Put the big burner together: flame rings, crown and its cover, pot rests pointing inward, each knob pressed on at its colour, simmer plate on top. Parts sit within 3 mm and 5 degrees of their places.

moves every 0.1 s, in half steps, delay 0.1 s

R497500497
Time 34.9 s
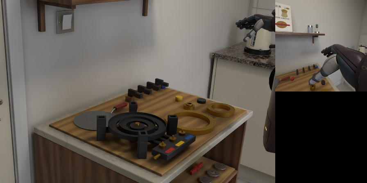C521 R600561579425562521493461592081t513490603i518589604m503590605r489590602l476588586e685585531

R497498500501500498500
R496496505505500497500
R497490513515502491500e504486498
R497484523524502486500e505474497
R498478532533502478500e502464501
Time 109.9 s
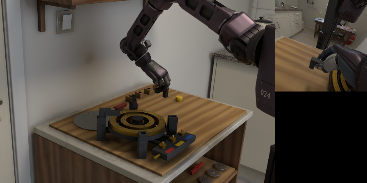C521 R532615573530590531570501429009t513530604i521551605m506551605r492534548l482534543e534524554

R506502397499564502500
R506504403499560502500
R506508410499556502500
R504510424499548502500
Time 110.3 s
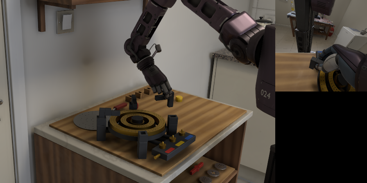C521 R533616553540590516535501406009t513530604i521551605m506551605r492534548l482534543e536521554

R504508444500536500500
R500506464500522500500
R499504482499510502500
R499502492499504502500
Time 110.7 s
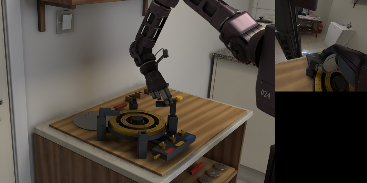C521 R534618543542590507514501401009t513530604i521551605m506551605r492534548l482534543e537520554

R503498497
hold
hold
hold
hold
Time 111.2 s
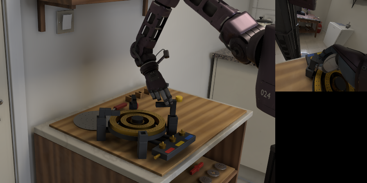C521 R534618542542591506513501401009t513530604i521551605m506551605r492534548l482534543e538520555

hold
R500500500
hold
Rt503520492i497490496r500501499l500501499
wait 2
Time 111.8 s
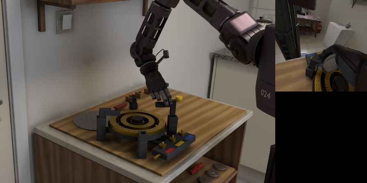C521 R534618543542591506514501401009t513530605i520551605m506551605r492535547l482534543e538520555

R504500498498500499500
R506502499494502498500
R506506502493502499500
R504508501496500499500
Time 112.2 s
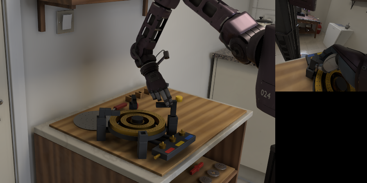C521 R534619543543590504513498401009t514530605i519551605m505550605r492535547l482535543e538521556

R501510498
R501510496
R501512498
R501510498
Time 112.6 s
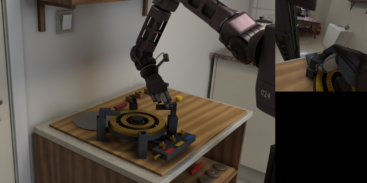C521 R534621543543590503513497401009t514530605i519551605m505550605r492535547l482535543e538524557

R501510498
R503510497
R501512498
R501512498
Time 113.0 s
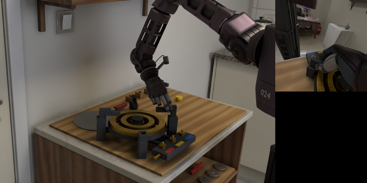C521 R534623543543590503513497401009t513530605i519551605m505550605r492535547l482535543e537526558

R501512498t501517494i500491497m499491496r500501500
Rt500507498i500496499m500496499
R503502497t500499500i500501500m500501500r500499500
Rt500498500i499503500m500503500r500499500
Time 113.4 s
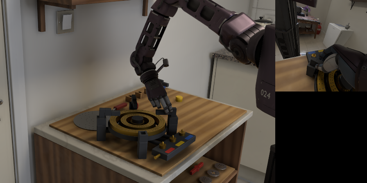C521 R534626543543590503513497401010t513529605i520551605m505551606r492536547l482535543e537528559

Rt500496500i499505500m500505500
Rt500494500i500506500m500505500r500500503l500499501
Ri501502500m500503500r500499503l500499504
Rt500498500r500499506
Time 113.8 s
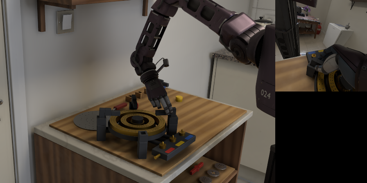C521 R535626543543590503513497401021t513523605i519557605m505556606r492535548l482534543e537528559

Rl500499505
Rr500499503
Rr500500503l501499503
Rr500500502
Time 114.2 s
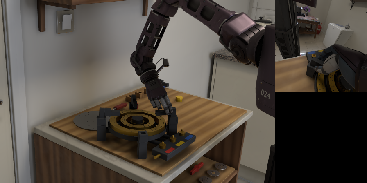C521 R535626543543590503513497401021t513522605i520556605m505556606r492534553l482533548e537528559

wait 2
R501480498
R501460498
R501442498
R500436497
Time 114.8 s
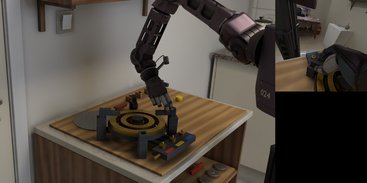C521 R535622543543590503513497401021t513522605i520556605m505556606r492533555l483532550e538525558

R500440497
R501454498
R501476498
hold
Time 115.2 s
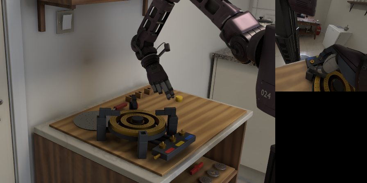C521 R534611543543590503513497401021t513522605i520556605m505556606r492533555l483532550e541516554

hold
hold
hold
B498500501
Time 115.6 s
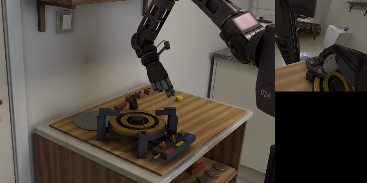C521 R534610543543590503513497401021t513522605i520556605m505556606r492533555l483532550e541515554

B491498505
B482496511
B473494517
B464491523
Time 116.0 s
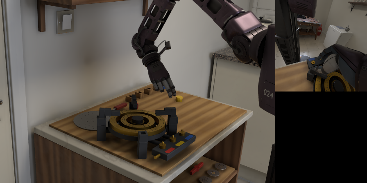C521 R536610543543590504515497401021t513522605i520556605m505556606r492533555l483532550e543515555

B456489527
B448487532
B444486535
B439485538
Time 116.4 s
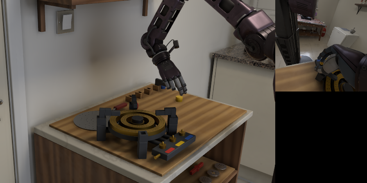C521 R547610551542590508524497403021t513522605i520556605m505556606r492533555l483532550e551515561

B437484540
B435483541
B434483541
B435484540
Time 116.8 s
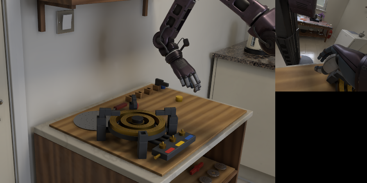C521 R558610560541590512534497406021t513522605i520556605m505556606r492533555l483532550e562515572

B438485539
B442486537
B447487534
B453488529
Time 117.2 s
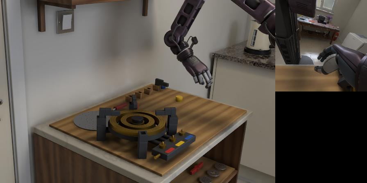C521 R571610573539590517546497411021t513522605i520556605m505556606r492533555l483532550e572515584

B459490525
B468492520
B476494515
B485497509
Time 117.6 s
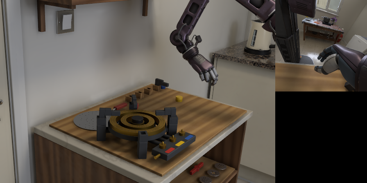C521 R577610581538590520553497415021t513522605i520556605m505556606r492533555l483532550e578515592

hold
hold
hold
hold
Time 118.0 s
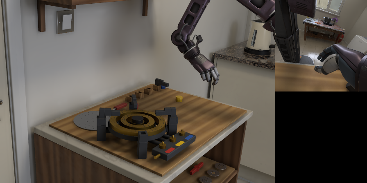C521 R578610581538590521553497415021t513522605i520556605m505556606r492533555l483532550e579515594

hold
hold
hold
hold
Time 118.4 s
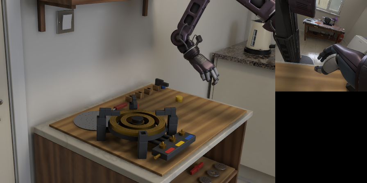C521 R578610581538590520553497415021t513522605i520556605m505556606r492533555l483532550e579515594

R493496515500488500500t500498500i500502500m500502500
R483492537500476500500
R473492563502460501500m500501500
R466496581502448501500
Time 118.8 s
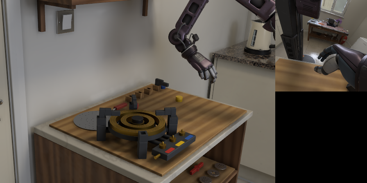C521 R575609586535590524562497422024t513521605i520558605m505558606r492533555l483532550e579516594

R459502593502440501500
R455506597502438501500e483528499
R457510599502436501500e478528485
R457512601502434501500e477526474
